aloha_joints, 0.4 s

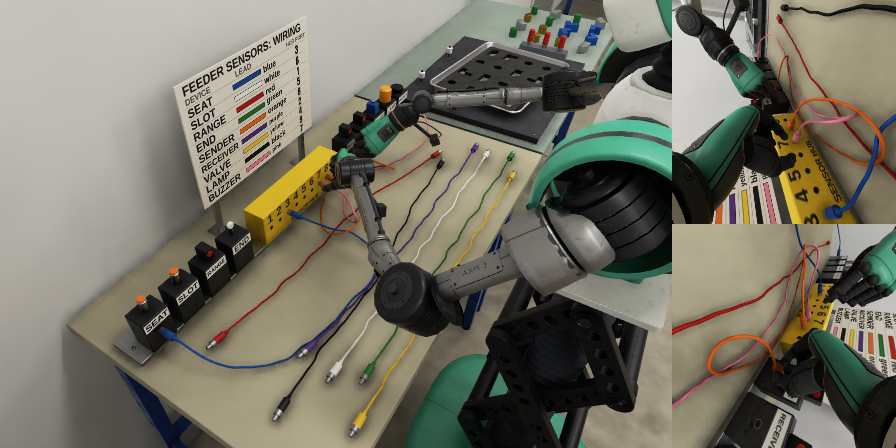R joints 40 42 -52 78 75 -35 -92, 609 -199 62, 71 -12 -69, 3 99 -14, 1, tips 17 35 124, 16 58 126, 7 45 63, -10 43 56, -22 42 51. L joints 42 24 -56 86 45 -39 -60, 576 -6 99, 71 2 -71, 0 100 3, 12, tips 15 -27 124, 16 -66 125, 6 -43 74, -10 -40 66, -22 -39 59. Torso joints 386. Base. Camera 55 764 840, 40 -61 -69, -84 -55 -1
[0.726, 0.421, -0.973, 1.502, 0.784, -0.684, -1.039, 0.13, 0.015, -0.027, 0.124, 0.016, -0.066, 0.125, 0.006, -0.043, 0.074, -0.010, -0.040, 0.066, -0.022, -0.039, 0.059, 0.704, 0.728, -0.903, 1.365, 1.307, -0.607, -1.608, 0.02, 0.017, 0.035, 0.124, 0.016, 0.058, 0.126, 0.007, 0.045, 0.063, -0.010, 0.043, 0.056, -0.022, 0.042, 0.051, 0.386, 0.000, 0.000, 0.000]

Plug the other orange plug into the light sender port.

[0.727, 0.420, -0.974, 1.501, 0.784, -0.685, -1.039, 0.13, 0.015, -0.027, 0.124, 0.015, -0.066, 0.125, 0.006, -0.043, 0.073, -0.010, -0.040, 0.065, -0.021, -0.039, 0.059, 0.706, 0.727, -0.904, 1.362, 1.305, -0.608, -1.607, 0.03, 0.017, 0.034, 0.124, 0.017, 0.059, 0.126, 0.007, 0.046, 0.063, -0.010, 0.043, 0.055, -0.021, 0.041, 0.051, 0.386, 0.000, 0.000, 0.000]
